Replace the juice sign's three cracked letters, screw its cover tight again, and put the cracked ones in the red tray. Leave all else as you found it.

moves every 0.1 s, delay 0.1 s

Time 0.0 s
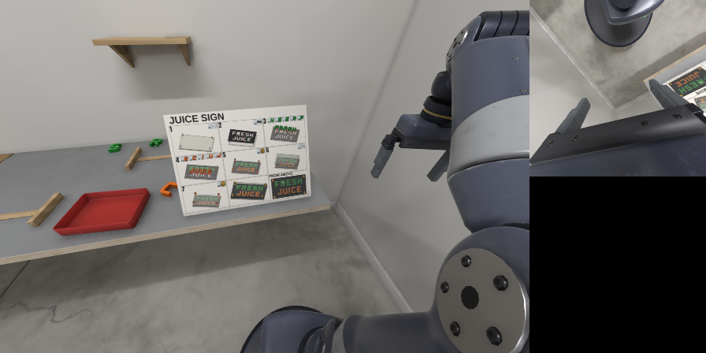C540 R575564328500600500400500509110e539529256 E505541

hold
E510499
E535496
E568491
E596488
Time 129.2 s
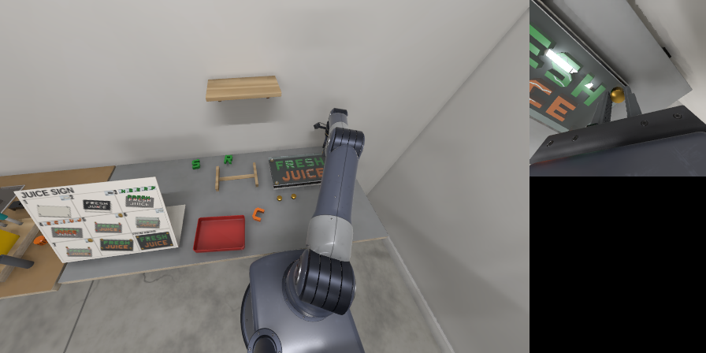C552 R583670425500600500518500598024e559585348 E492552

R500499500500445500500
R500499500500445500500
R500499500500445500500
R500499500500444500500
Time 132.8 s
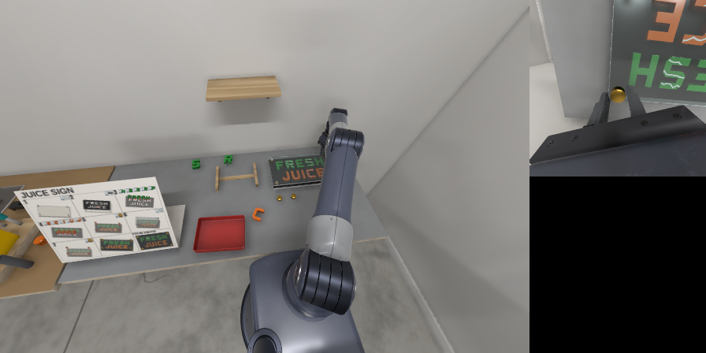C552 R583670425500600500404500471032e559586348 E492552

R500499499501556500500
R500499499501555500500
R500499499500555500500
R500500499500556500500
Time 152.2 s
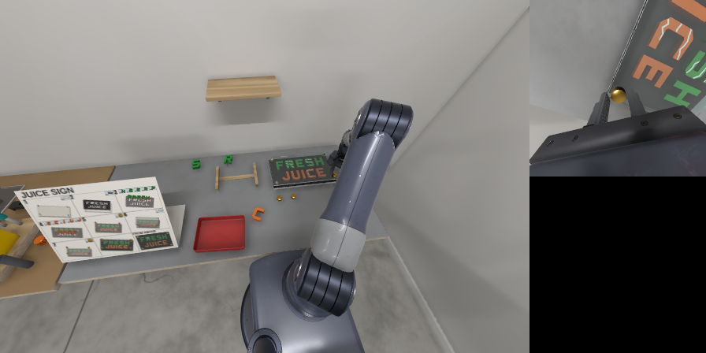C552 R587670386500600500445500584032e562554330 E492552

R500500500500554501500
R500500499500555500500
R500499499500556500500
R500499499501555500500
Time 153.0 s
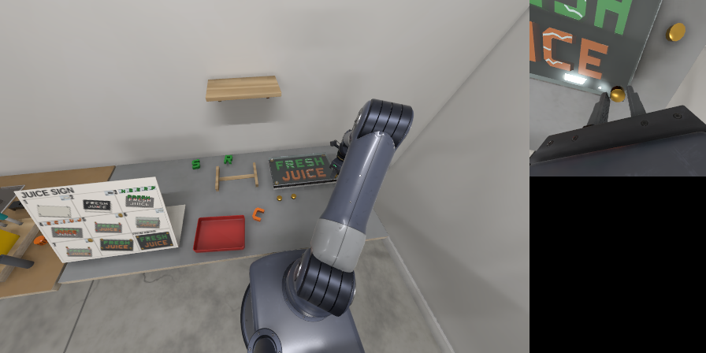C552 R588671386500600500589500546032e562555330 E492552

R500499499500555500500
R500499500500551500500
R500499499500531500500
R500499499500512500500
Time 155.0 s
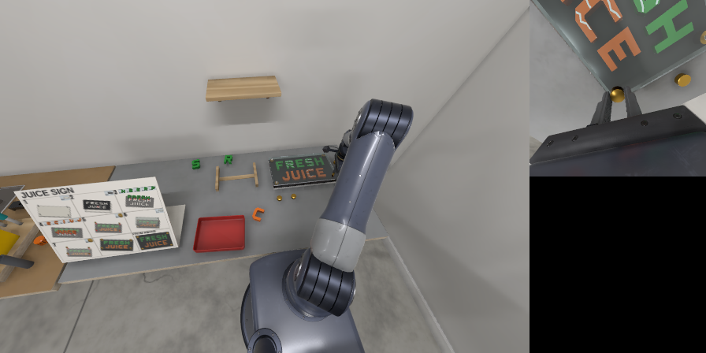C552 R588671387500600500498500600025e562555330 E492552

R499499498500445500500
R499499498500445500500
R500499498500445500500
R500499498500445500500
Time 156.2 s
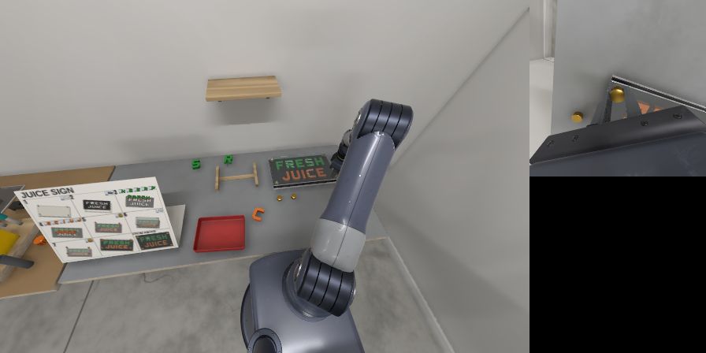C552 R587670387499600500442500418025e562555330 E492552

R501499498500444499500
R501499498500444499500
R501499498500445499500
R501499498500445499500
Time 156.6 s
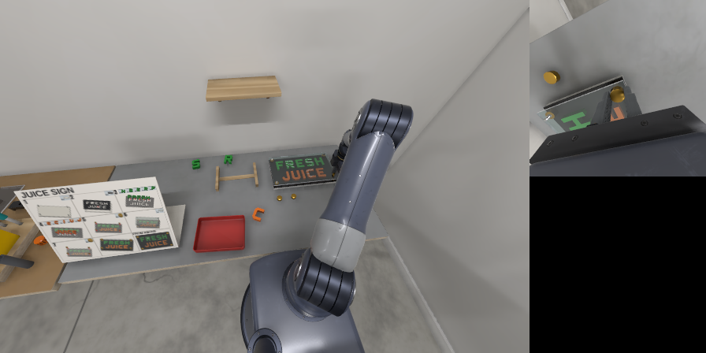C552 R587670386500600500522500402025e562554330 E492552

R501499499500445499500
R501499499500448500515
R501499499500468500507
R501499499500489499500
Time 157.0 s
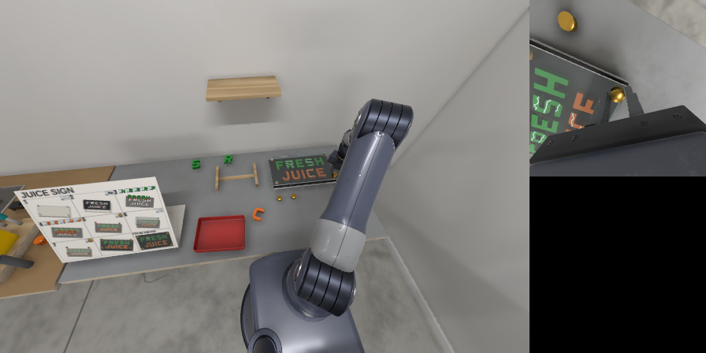C552 R588670386499600500579500439032e562555330 E492552

hold
hold
hold
R499500499500524500500
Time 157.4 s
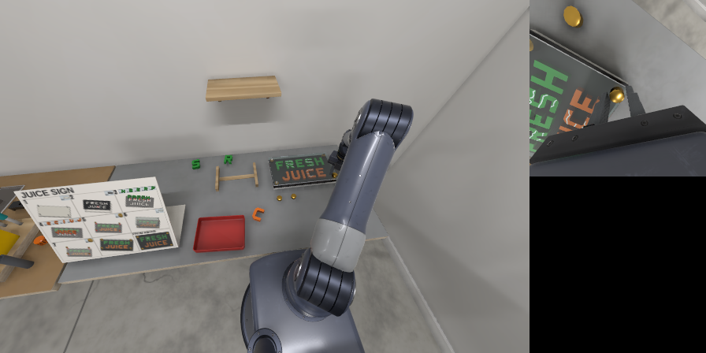C552 R588670386500600500580500441032e562554330 E492552

R499500499500547500500
R500499499501554500500
R500499499501554500500
R500499499500556500500
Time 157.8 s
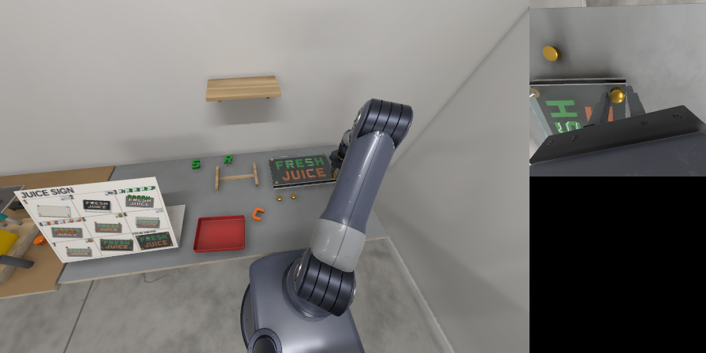C552 R588670386500600500517500401032e562554330 E492552

R500499499500555500500
R500499500500555500500
R500499499501555500500
R500500499501555500500
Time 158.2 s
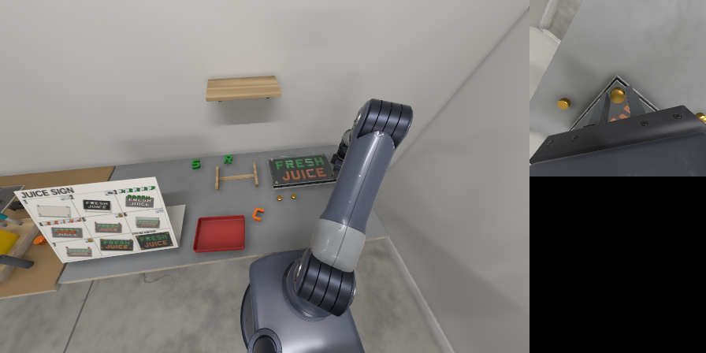C552 R588670386500600500438500422032e562554330 E492552

R500500499500555500500
R500499499500555501500
R500499499501555500500
R500499499500555500500
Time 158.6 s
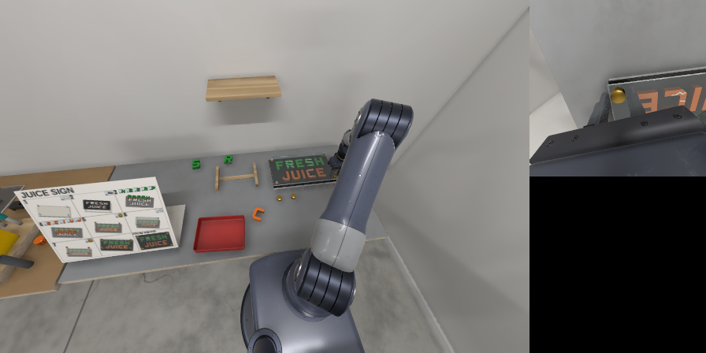C552 R588670386500600500400500493032e562554330 E492552

R499499500500555500500
R500500500500555500500
R500500499501555500500
R500499499501555500500
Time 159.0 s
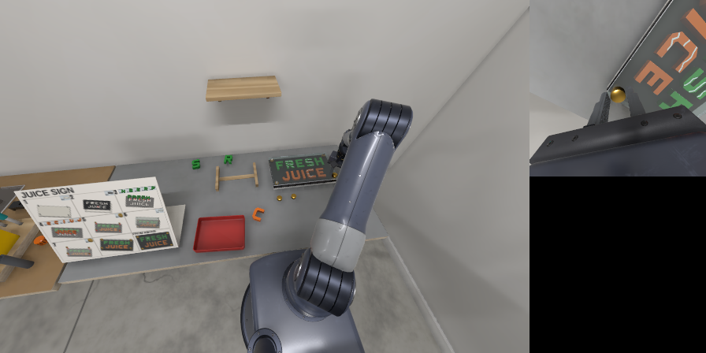C552 R588670387500600500429500570032e562555330 E492552

R500499499500555500500
R500499499500555500500
R499499499501556500500
R499499499501555500500
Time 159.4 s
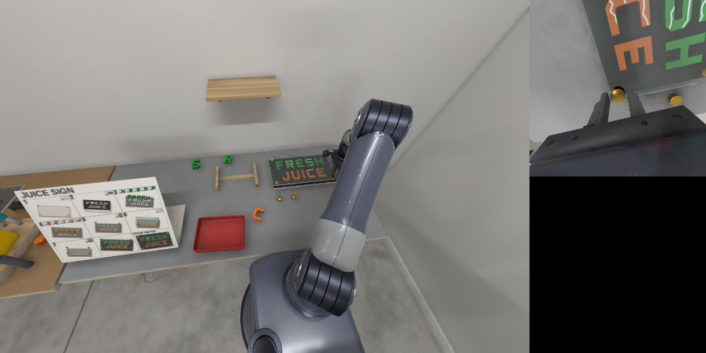C552 R588670386500600500504500600032e562554330 E492552

R500500499500555500500
R500500499500555500500
R500499499501555500500
R500499499501555500500
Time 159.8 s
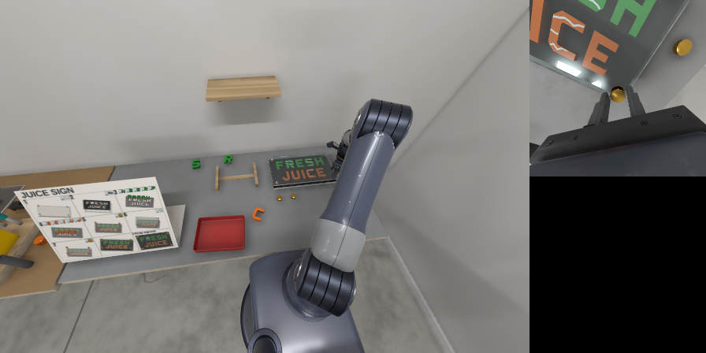C552 R588670386500600500577500564032e562554330 E492552

R500499499500556500500
R500499500500555500500
R500499500501551500500
R500500499501532500500
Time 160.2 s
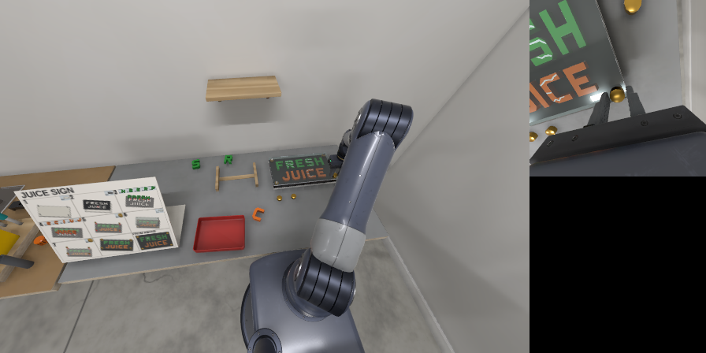C552 R588670387500600500599500488032e562554330 E492552

R500500499500511500500
hold
R499499499500500500486
hold
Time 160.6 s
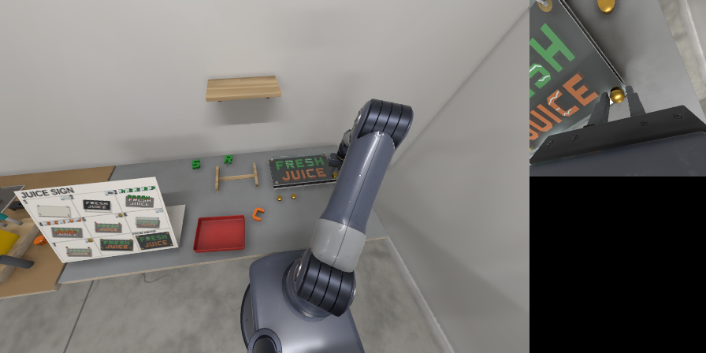C552 R588670386500600500597500478030e562554330 E492552

hold
hold
R500499499500496500500
R500499499500476500500
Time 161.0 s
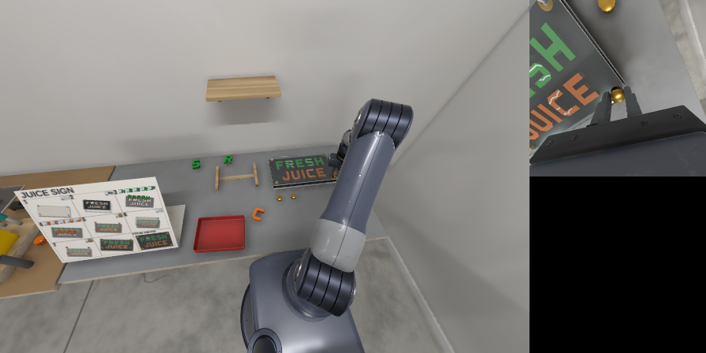C552 R587670386500600500598500480025e562554330 E492552

R500499499500456500490
R500499499500447500500
R500499499500445500500
R500499499500445500500
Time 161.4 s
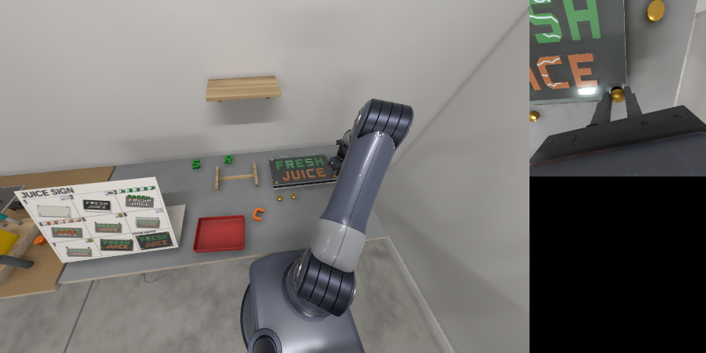C552 R588670386500600500586500552025e562554330 E492552

R500499499500445500500
R500499499500445499500
R500499499500445499500
R500499499500444500500
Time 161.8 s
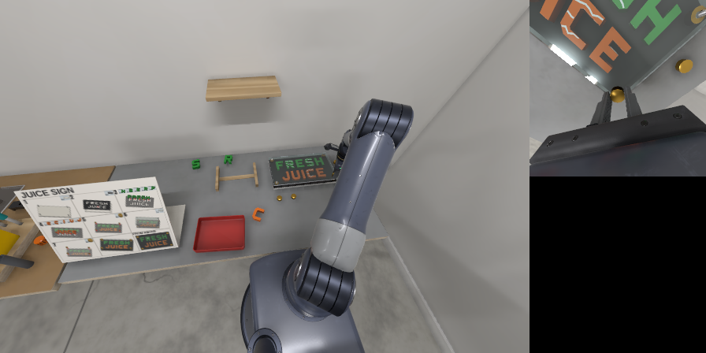C552 R588670387500600500519500598025e562554330 E492552

R500499499500445500500
R500499498500446500500
R500499498500446500500
R500499498500444500500
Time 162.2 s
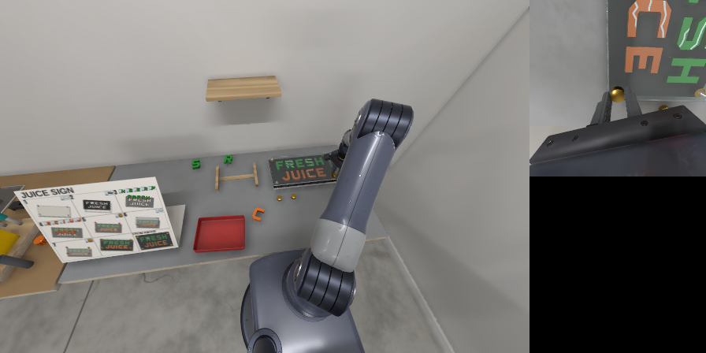C552 R588670387500600500441500580025e562554330 E492552

R500499498500444499500
R500499498500445499500
R500499498499445500500
R500499498499445499500
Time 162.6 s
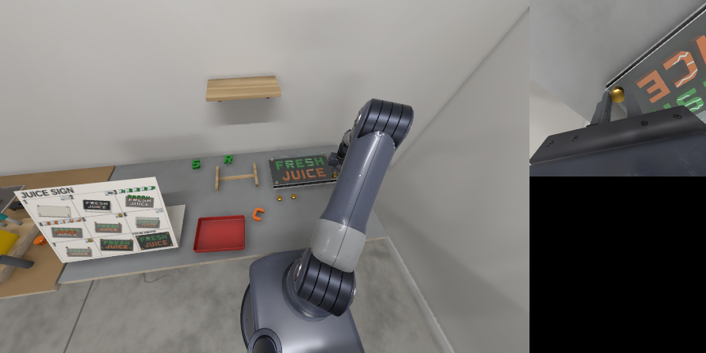C552 R587670387499600500400499509025e562554330 E492552

R500499498500445499500
R500499498500446499500
R501499498500445499500
R501499498500444499500
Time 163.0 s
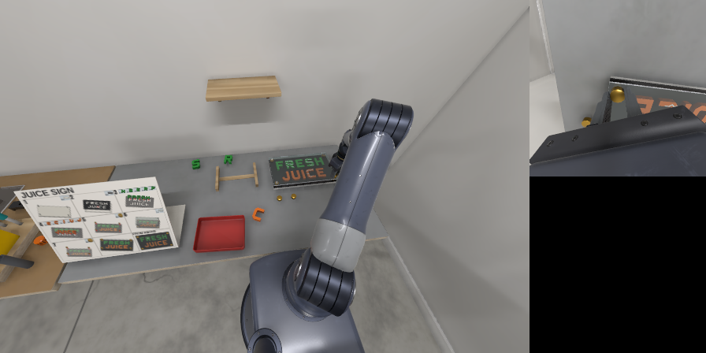C552 R587670387499600500427500432025e562554330 E492552

R501499498500445499500
R501499498500445499500
R501499498500444499500
R501499498500445499500
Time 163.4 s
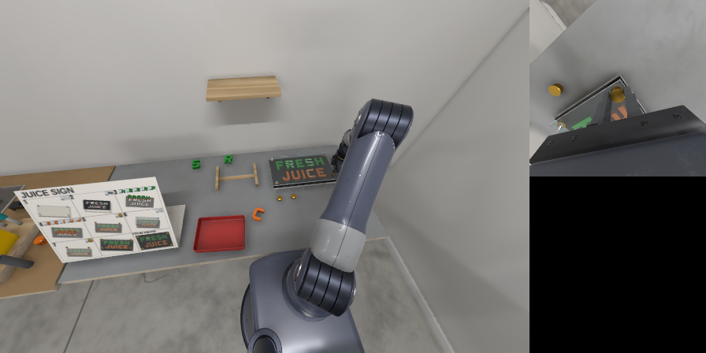C552 R587670386499600500502500400025e562554330 E492552

R501499499500445499500
R501499499500445499500
R501499499500449499515
R501499499500469500507
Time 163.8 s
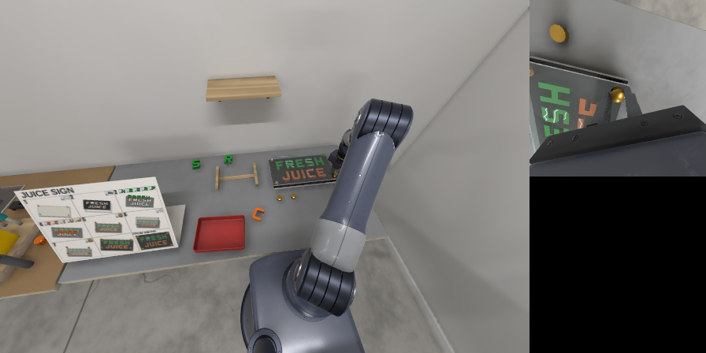C552 R587670386500600500574500432026e562554330 E492552

R501499499500489500500
hold
hold
hold
hold
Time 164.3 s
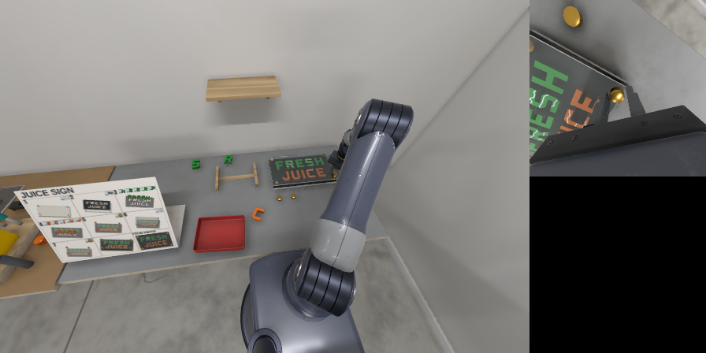C552 R588670386500600500580500440032e562554330 E492552

hold
R499499499
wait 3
R500500499500523500500
R500500499500546500500
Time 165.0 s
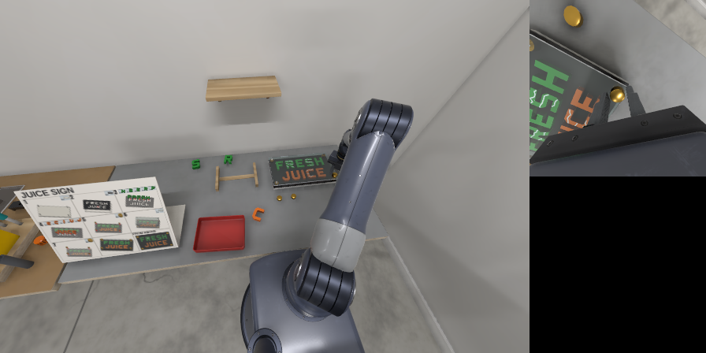C552 R587670386500600500577500436032e562554330 E492552

R500499499501554500500
R500499499501555500500
R500499499500555500500
R499500499500555500500
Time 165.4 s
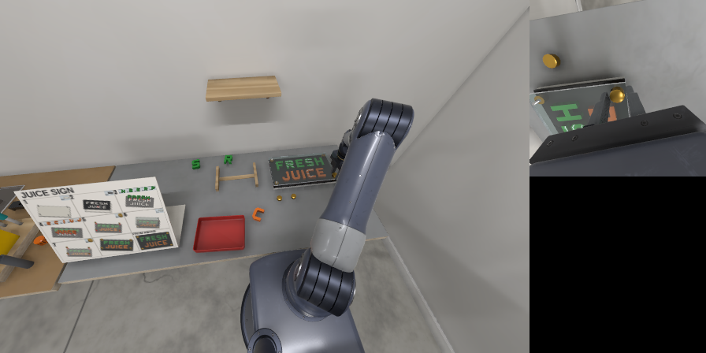C552 R587670386500600500506500400032e562554330 E492552

R499500499500555500500
R500499499500555500500
R500499499500555500500
R500499499500554500500
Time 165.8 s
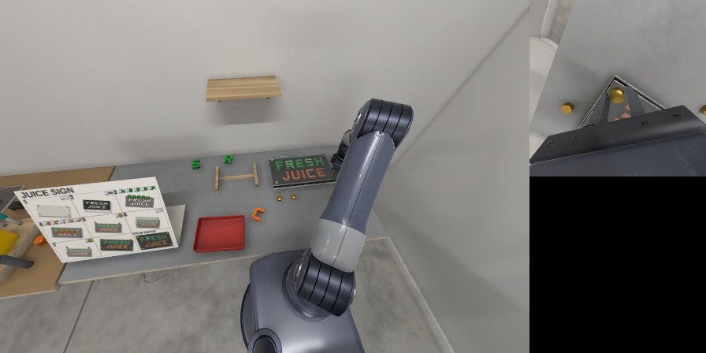C552 R587670386500600500430500429032e562554330 E492552

R500499500500555500500
R500499500500556500500
R500500499501555500500
R500500499501554500500
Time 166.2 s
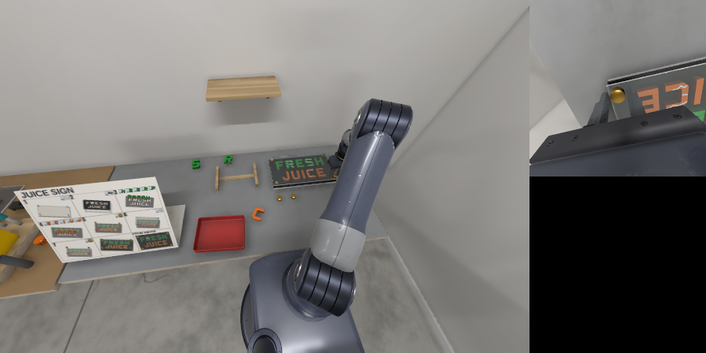C552 R587670387500600500400500504032e562554330 E492552

R500499499500555500500
R500499499500555500500
R500499499501556500500
R500499499501555500500
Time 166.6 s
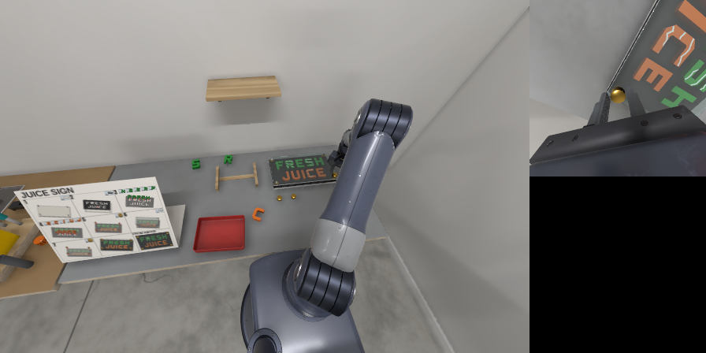C552 R587670386500600500436500577032e562554330 E492552

R500499499500555500500
R499500499500556500500
R499500499501555500500
R500499499501554500500
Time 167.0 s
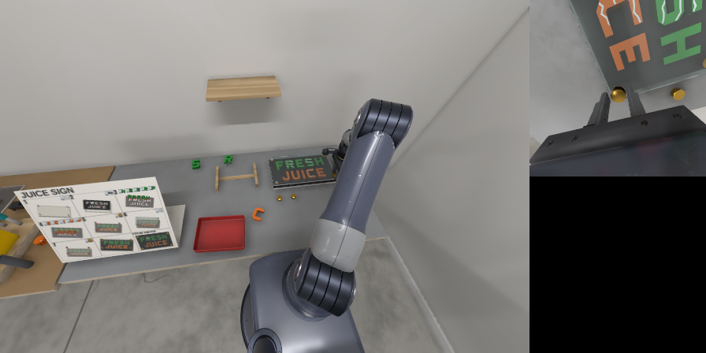C552 R587670386500600500515500599032e562554330 E492552

R500499499501555500500
R500499500500556500500
R500499499500555500500
R500499499501555500500
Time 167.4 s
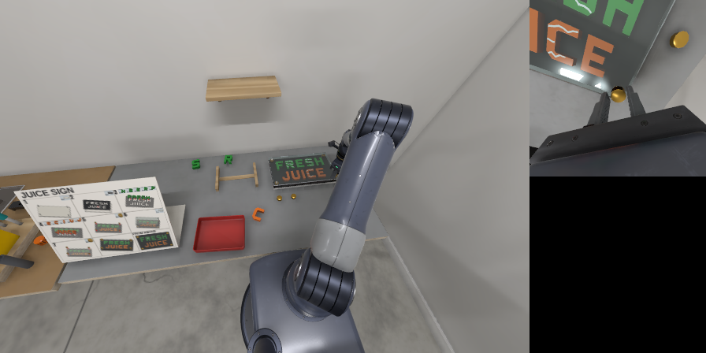C552 R587670386500600500583500555032e562554330 E492552

R500499499501555500500
R500500499500551500500
R500500499500531500500
R500499500500510500500
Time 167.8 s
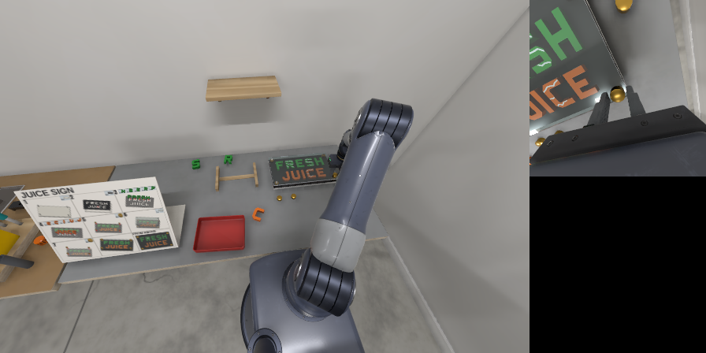C552 R587670386500600500598500482032e562554330 E492552

hold
R499499499500500500486
hold
hold
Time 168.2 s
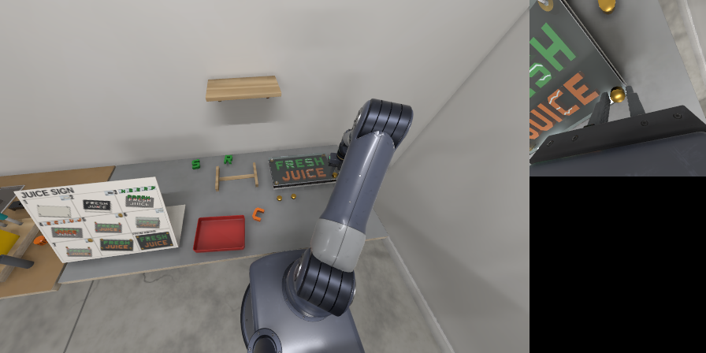C552 R587670386500600500598500478025e562554330 E492552

hold
R500500499500496500500
R500500499500477500500
R500500499500456500490
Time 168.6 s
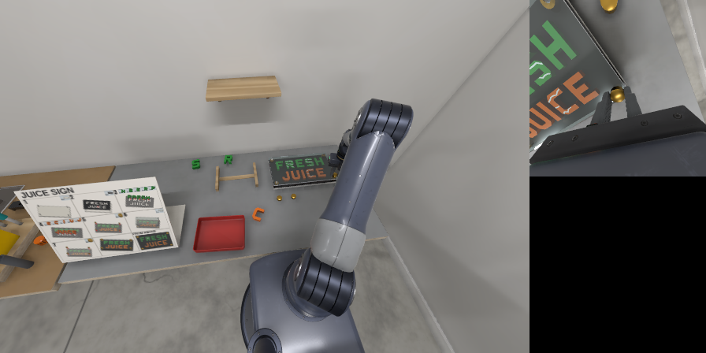C552 R587670386500600500600500492025e562554330 E492552

R500500499500446500500
R499500499500445500500
R499499499500446500500
R499499499500445500500
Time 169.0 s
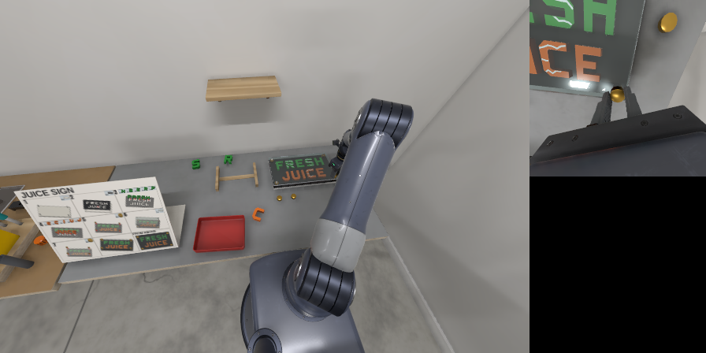C552 R588670386500600500573500568025e562554330 E492552

R499500499500445500500
R499500499500445500500
R499500499500444500500
R499500498500445500500
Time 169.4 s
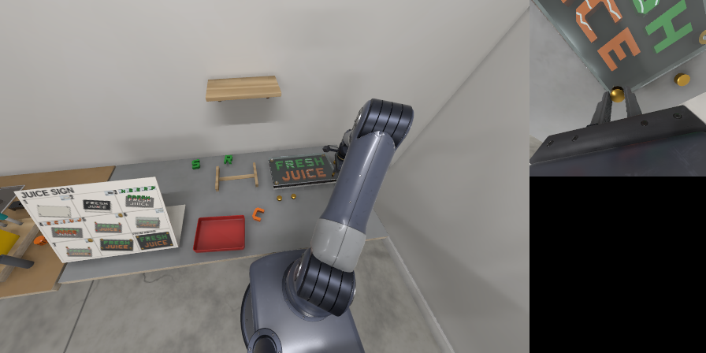C552 R588670387500600500498500600025e562554330 E492552

R499499498500446500500
R499499498499445500500
R499500498499445500500
R499500498500445500500
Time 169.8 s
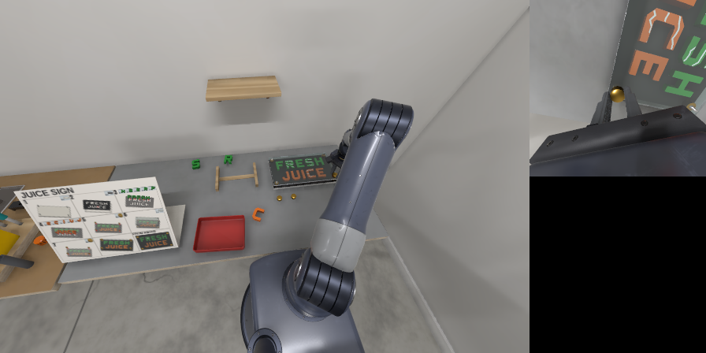C552 R588670387500600500425500566025e562554330 E492552

R499500498500445500500
R499500498499445499500
R499499498499444499500
R499499497500444500500
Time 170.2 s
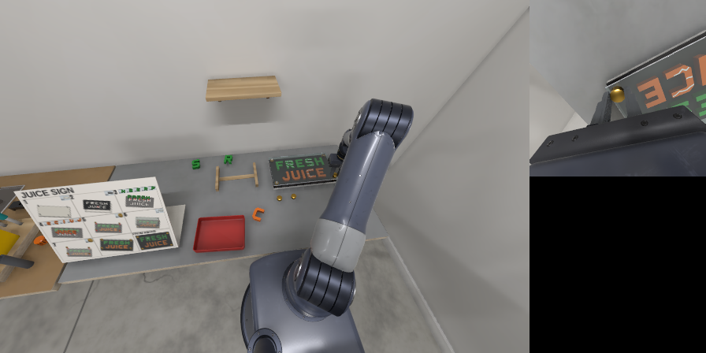C552 R587670387500600500401500488025e562554330 E492552

R500499497500444500500
R500500498500445499500
R500500498500445499500
R500499498500445499500
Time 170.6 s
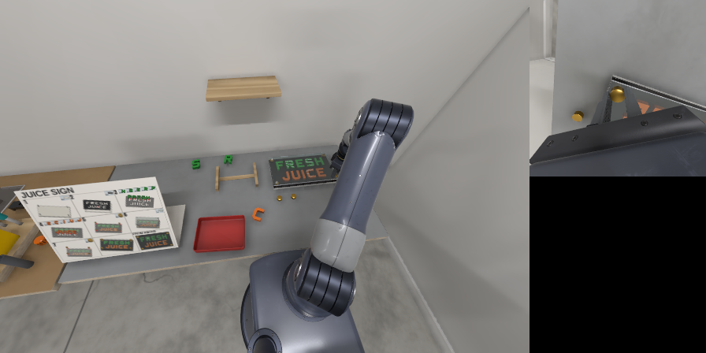C552 R587670387499600500443500418025e562554330 E492552

R500499498500445499500
R500499498500445499500
R500499498500444499500
R500499498500445500500
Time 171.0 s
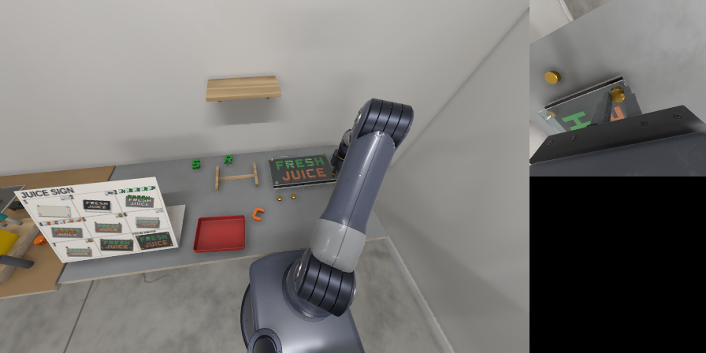C552 R587670386500600500522500403025e562554330 E492552

R500499498500445500500
R500499499500448499514
R500500499500468500507
R500499499500489500500
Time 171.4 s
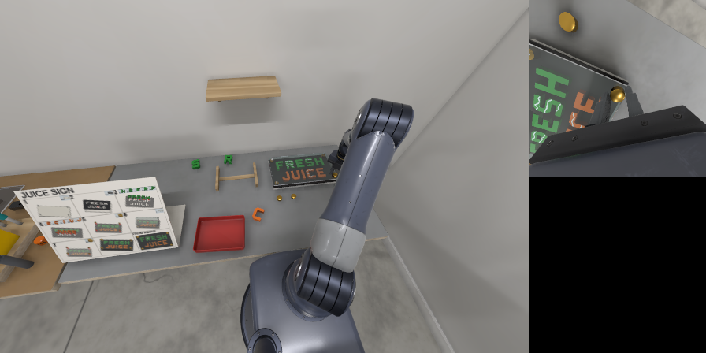C552 R587670386500600500579500439032e562554330 E492552

hold
hold
hold
R500500499500523500500
R500500499500546500500
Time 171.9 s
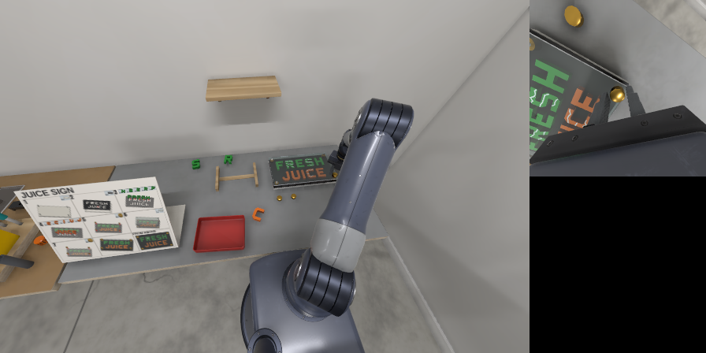C552 R587670386500600500577500437032e562554330 E492552

R500499499500555500500
R500499499500556500500
R500499500500555500500
R500499500500555500500
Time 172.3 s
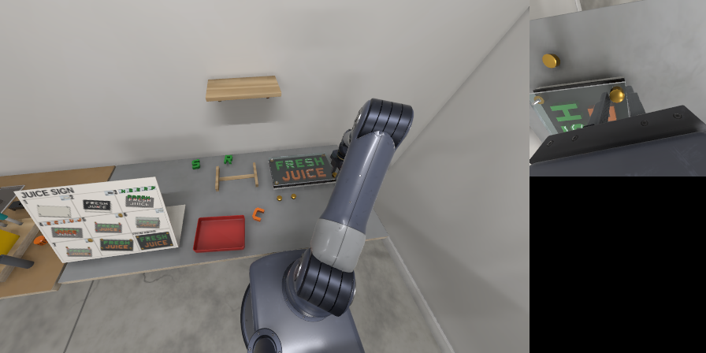C552 R587670386500600500506500400032e562554330 E492552

R500500499501555500500
R500500499501555500500
R500499499500555500500
R500499499500554500500
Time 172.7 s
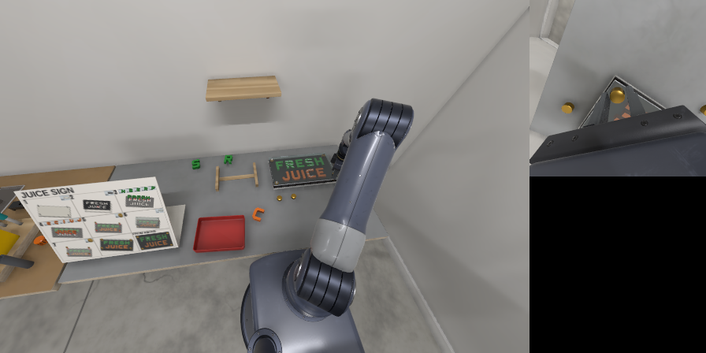C552 R588670386500600500430500429032e562554330 E492552

R499499499500555500500
R499499499500556500500
R500499499500555500500
R500500499501555500500
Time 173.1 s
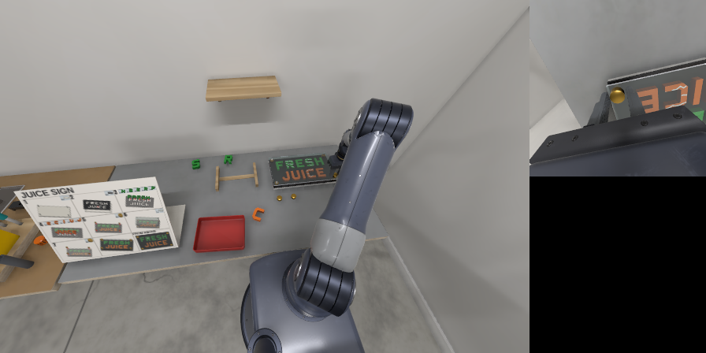C552 R587670386500600500400500504032e562554330 E492552

R500500499501556500500
R500499499500555500500
R500499499500555500500
R500499499501555500500
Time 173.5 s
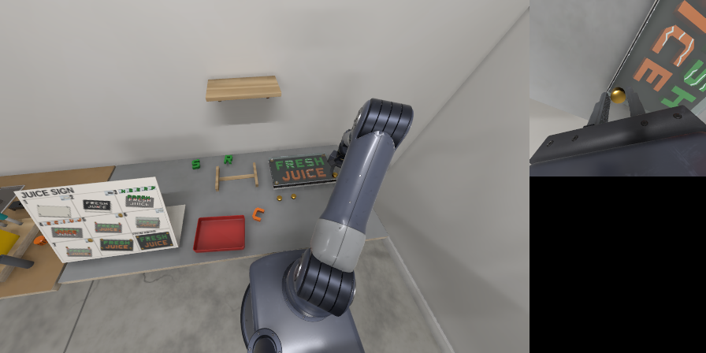C552 R587670386500600500437501577032e562554330 E492552

R500499499501554500500
R500499499500556501500
R500500500500555501500
R500500500501555500500
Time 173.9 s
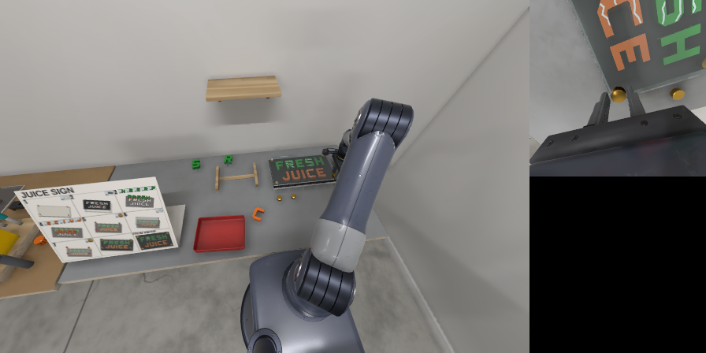C552 R587670386500600500515500599032e562554330 E492552

R500499499501555499500
R499499499500554500500
R499499499500555500500
R500499499500555500500
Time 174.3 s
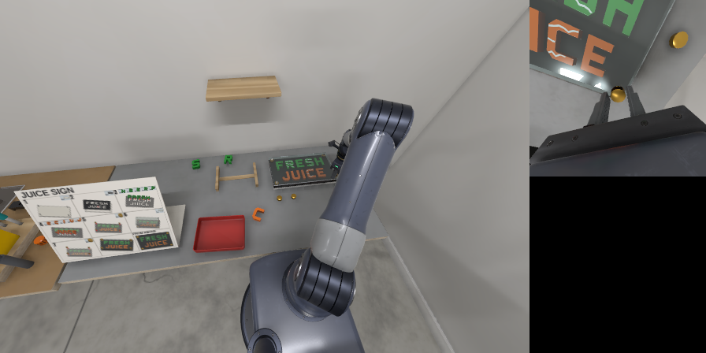C552 R587670386500600500583500556032e562554330 E492552

R500499499500555500500
R500500499500551500500
R500500500501532500500
R500499500501512500500
